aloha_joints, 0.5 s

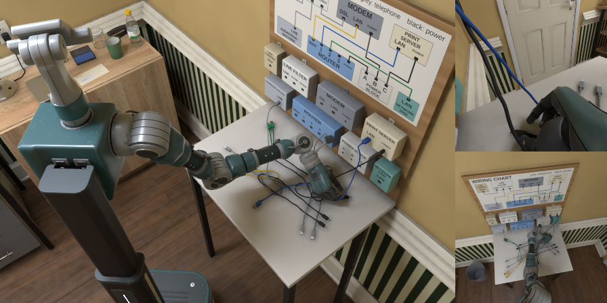R joints 19 18 62 64 -63 -78 142, 214 -717 33, -2 -69 -72, -100 4 -1, 10, tips 15 29 124, 15 64 125, 6 44 74, -10 40 66, -21 39 60. Torso joints 865. Base. Camera -626 -485 1248, 64 11 -76, 8 -99 -8
[0.339, 0.319, 1.082, 1.110, -1.099, -1.366, 2.476, 0.10, 0.015, 0.029, 0.124, 0.015, 0.064, 0.125, 0.006, 0.044, 0.074, -0.010, 0.040, 0.066, -0.021, 0.039, 0.060, 0.865, 0.000, 0.000, 0.000]

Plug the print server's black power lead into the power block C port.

[0.337, 0.342, 1.079, 1.019, -1.099, -1.323, 2.530, 0.10, 0.015, 0.030, 0.124, 0.015, 0.064, 0.125, 0.006, 0.043, 0.075, -0.010, 0.040, 0.066, -0.021, 0.039, 0.060, 0.864, 0.000, 0.000, 0.000]
